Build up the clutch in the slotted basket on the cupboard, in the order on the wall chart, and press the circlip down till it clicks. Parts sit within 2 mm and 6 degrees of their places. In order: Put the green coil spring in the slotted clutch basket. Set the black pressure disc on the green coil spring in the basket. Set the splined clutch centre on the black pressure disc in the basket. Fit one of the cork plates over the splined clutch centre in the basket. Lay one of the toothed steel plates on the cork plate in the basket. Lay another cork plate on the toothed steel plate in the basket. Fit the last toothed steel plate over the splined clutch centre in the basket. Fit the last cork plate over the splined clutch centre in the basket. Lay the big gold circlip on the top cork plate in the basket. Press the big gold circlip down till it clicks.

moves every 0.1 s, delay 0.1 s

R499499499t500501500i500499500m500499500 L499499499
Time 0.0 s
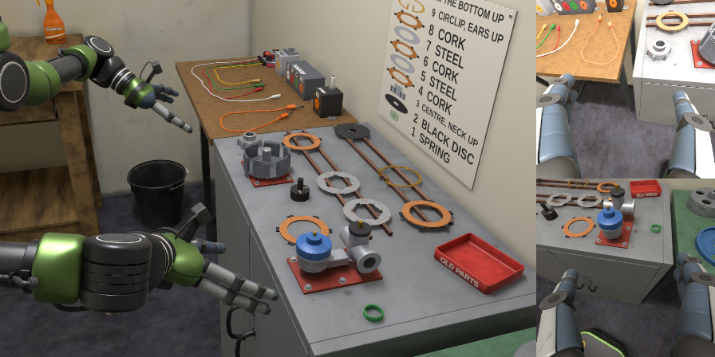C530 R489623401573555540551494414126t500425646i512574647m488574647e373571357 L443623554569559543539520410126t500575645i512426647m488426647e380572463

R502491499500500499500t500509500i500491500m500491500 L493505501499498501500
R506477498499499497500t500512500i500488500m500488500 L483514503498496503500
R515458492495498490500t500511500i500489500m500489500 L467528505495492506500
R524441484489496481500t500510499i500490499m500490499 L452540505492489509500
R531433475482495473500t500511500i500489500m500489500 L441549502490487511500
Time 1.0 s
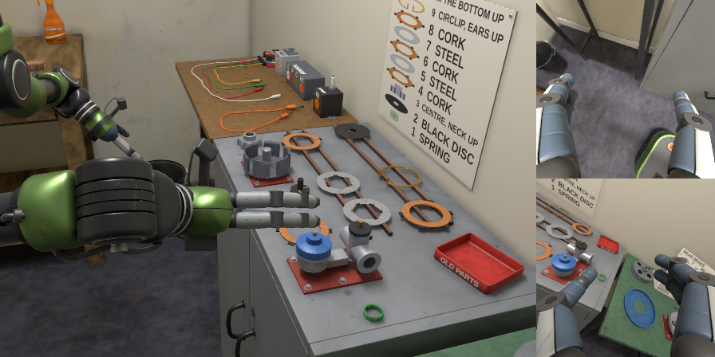C530 R507583385592519535538433436071t500455646i512544647m488544647e377571359 L407654550542580542560510420126t500575645i512426647m488426647e382572463

R513455466465494470500t500503500i500499500m500499500 L456536476489489508500
R510460467463494472500t500508499i500494499m500494499 L466528478491492506500
R507465468462493475500t500504500i500496500m500496500 L478518485494495504500
R505469468461493477500t500505500
R502474468460493480500t500505500i500496500m500496500 L496502497
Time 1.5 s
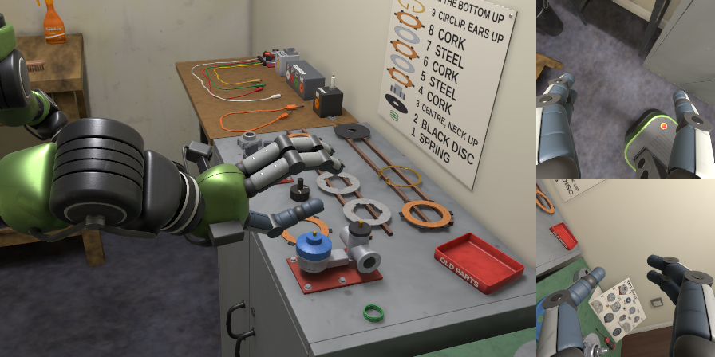C530 R513565371591499541505401485054t500464646i512535647m488535647e381572360 L393666542532588536568506427126t500575645i512426647m488426647e382572463

R500479468458493482500t500516497i500489498m500489498 L499500499
R498484467457493485500t500505499i500496499m500496499
R497489465456493487500t500497500i500501500m500501500
R494493463455493491500
R493497461455494494500t500494501
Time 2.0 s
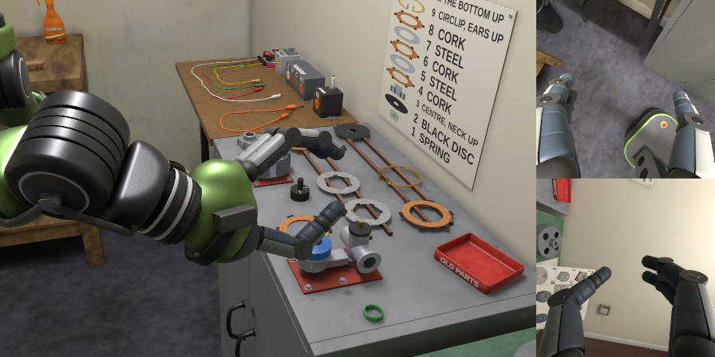C530 R513559357586506551480413546046t500468645i512532646m488532646e384572360 L393666542531588536568506427126t500575645i512426647m488426647e382572463

R491500458454494497500
R489504455454495499500
R486507451454495503500
R484508448454496506500
R481509445455496509500
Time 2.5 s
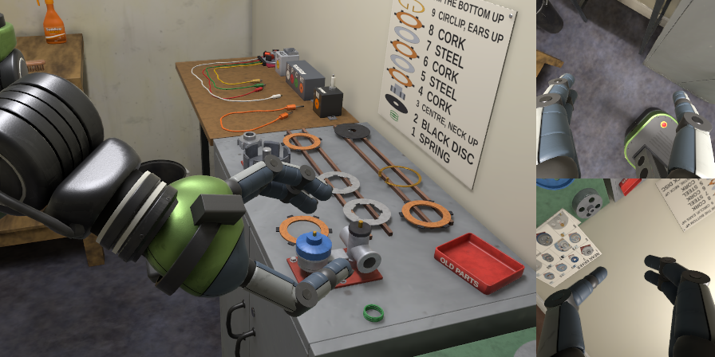C530 R509562337582538543472462588050t500466645i512533646m488533646e387572359 L393666542531588536568506427126t500575645i512426647m488426647e382572463

R477509442456497511500
R473509439456498514500
R469509437457499518500
R465509435458499521500
R460508434460499524500
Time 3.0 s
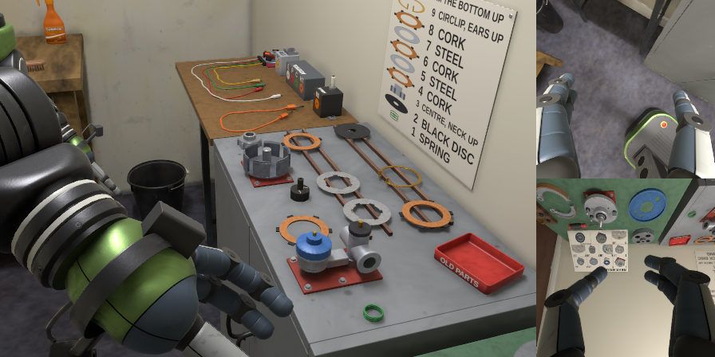C530 R498566309569572509469518593050t500466645i512533646m488533646e389572358 L393666542531588536568506427126t500575645i512426647m488426647e382572463

R457509438464500525500
R456509445468500525500
R461513459476501523500
R468517473485500519500
R479516487492500513500
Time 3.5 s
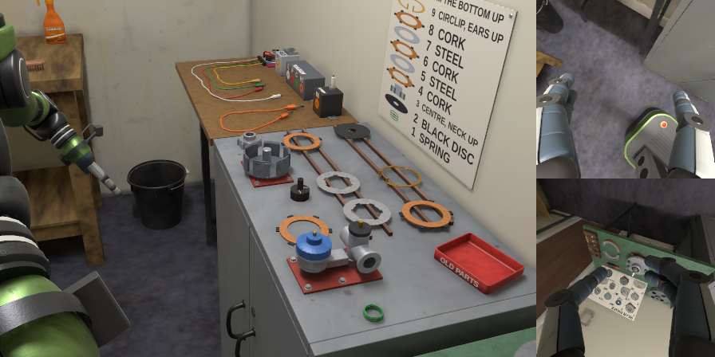C530 R481572286542587474457545579050t500466645i512533646m488533646e388572358 L393666541531588536568506427126t500575645i512426647m488426647e382572463

R489511495
R496504499
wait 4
R499499500 L499500500
L498500500
hold
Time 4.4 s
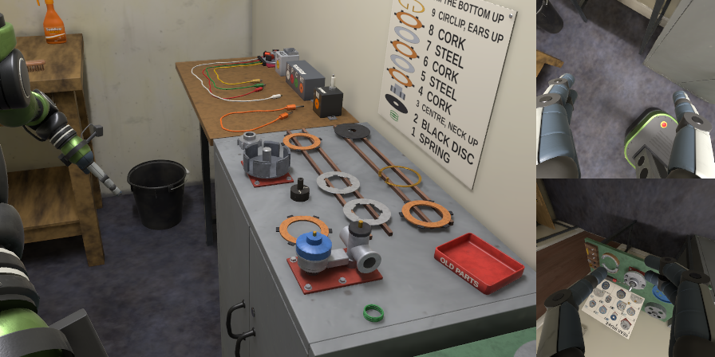C530 R478575285537588471455545577050t500466645i512533646m488533646e387572359 L393666542531588536568506427126t500575645i512426647m488426647e382572463

hold
hold
hold
B503505502
B507513505
B512524509
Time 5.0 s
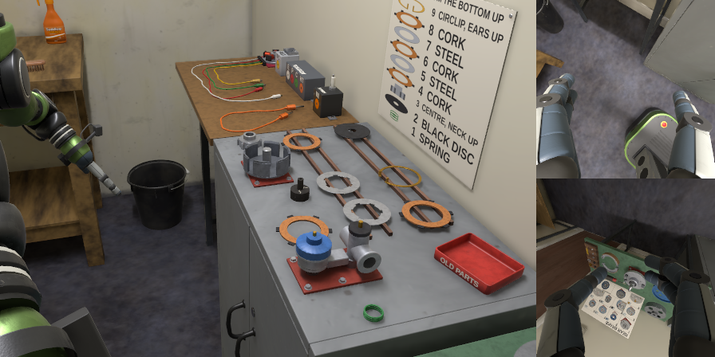C530 R480575286538588472454544577050t500466645i512533646m488533646e388572362 L393665543531588536568506427126t500575645i512426647m488426647e383572465

B516532512
B520541515
R501498505 L501502504499500500500 B524548517
B527554519
L500500500 B529558521
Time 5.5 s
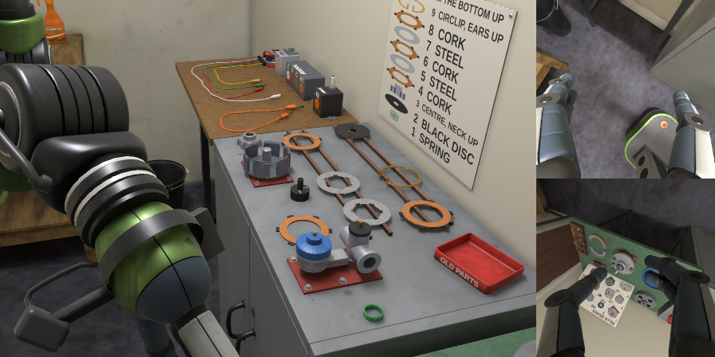C530 R496574316539588473450545574050t500466645i512533646m488533646e400572385 L395666568529588538572506431126t500575645i512426647m488426647e389572489

B530561523
B531563524
B531564524
B531564523
B530562522
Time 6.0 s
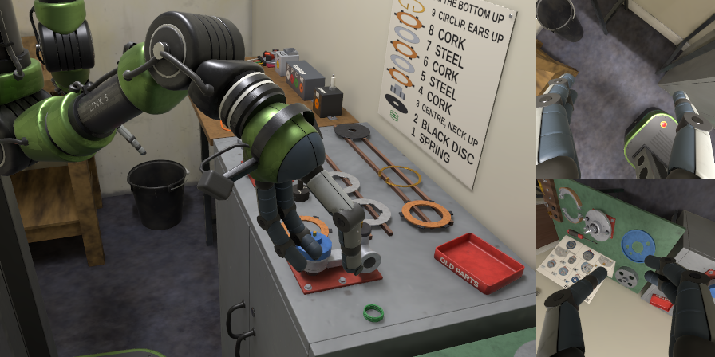C530 R517575361541588477444545570050t500466645i512533646m488533646e415572422 L395666603526588540578506437126t500575645i512426647m488426647e396572524

B529558521
B527553520
B524546517
B519539514
B515531511
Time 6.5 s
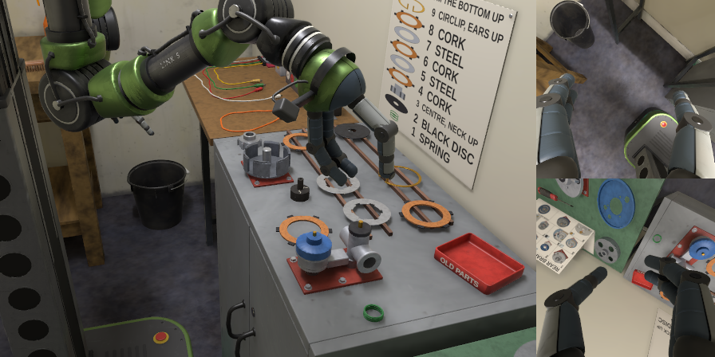C530 R530574400542588479439545566050t500466645i512533646m488533646e425572453 L393666633523588541582506442126t500575645i512426647m488426647e399572553

B511522509
B507513505
hold
hold
hold
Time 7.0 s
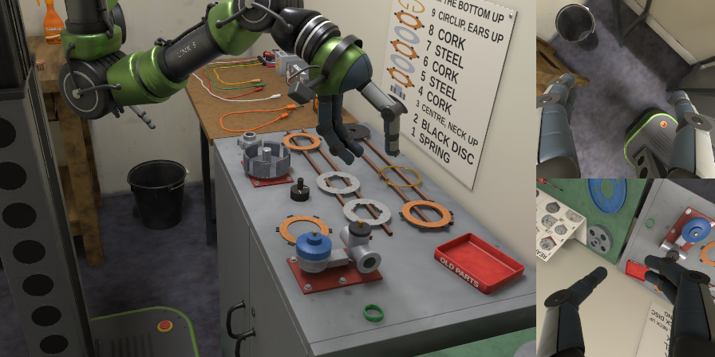C530 R533574408543588480438545565050t500466645i512533646m488533646e427572460 L392666639522588541582506444126t500575645i512426647m488426647e400572560

hold
hold
hold
R499500502 L500502501
R499506500e500507500 L499507500e500507500
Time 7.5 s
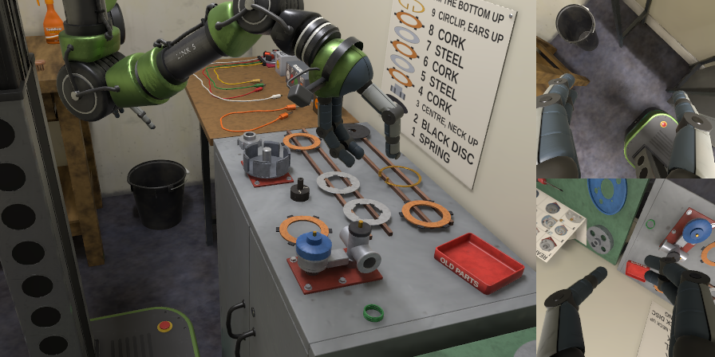C530 R533574408543588480438545565050t500466645i512533646m488533646e427572460 L392666639522588542582506444126t500575645i512426647m488426647e400572560

R499515499e500515500 L499514499e500515500
R499525498e499523500 L499524499e500523501
R499531499e498526501 L500530499e499526503
R499531500e498526501 L500531500e499527502
R499528501e499526500 L499528501e499526501
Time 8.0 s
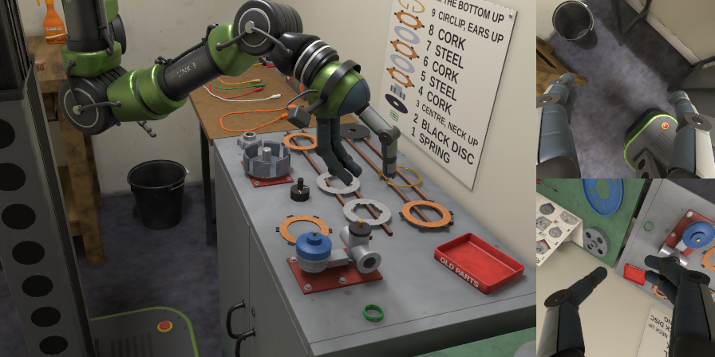C530 R533585408543588480438545565050t500466645i512533646m488533646e427580460 L392676639522588542582506444126t500575645i512426647m488426647e399580561

R499525500e500526500 L499526500e500526500
R499525500e500526500 L499525500e500526500
R499522499e502526499 L500522499e501526498
R499515499e503522499 L500515500e502522496
hold
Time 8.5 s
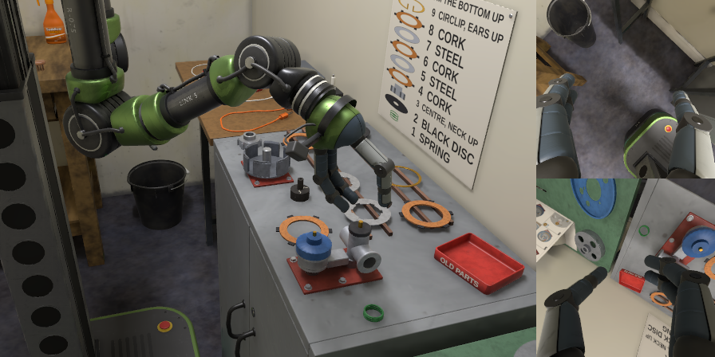C530 R533595408543588480438545565050t500466645i512533646m488533646e427592460 L392686639522588542582506444126t500575645i512426647m488426647e400591561

L499501500
hold
hold
hold
R507500496502500503500
R514502491503500506500
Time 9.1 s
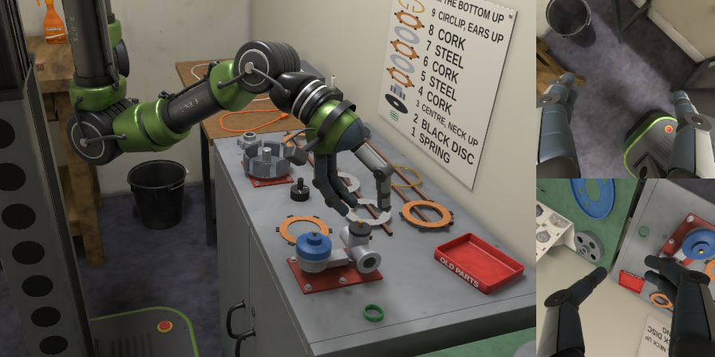C530 R533595408542589480438544565050t500466645i512533646m488533646e428593460 L392686639522588542582506444126t500575645i512426647m488426647e400593560

R519515487506500511500
R519531487508500515500
R515542490510500518500
R511545493510500519500
R507546495510499519500
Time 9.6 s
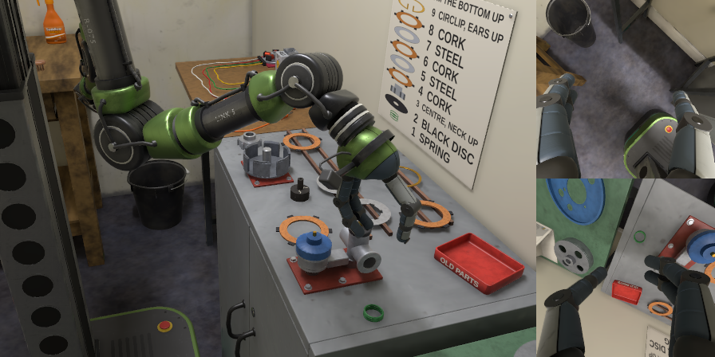C530 R541608404522597491431522569050t500466645i512533646m488533646e444591453 L392686639522588542582506444126t500575645i512426647m488426647e400593560

R504547496509499518500
R502550497509500516500
R501552499507500513500
R500547500505500509500
R500537500
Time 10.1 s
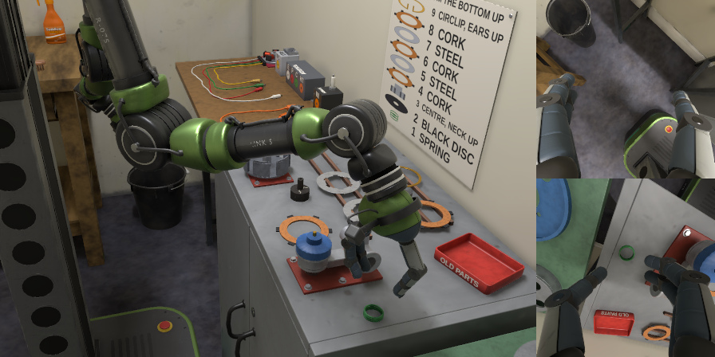C530 R542630403498600502428497569050t500466645i512533646m488533646e453589449 L392686639522588542582506444126t500575645i512426647m488426647e400593560

R499522500
hold
hold
hold
hold
hold
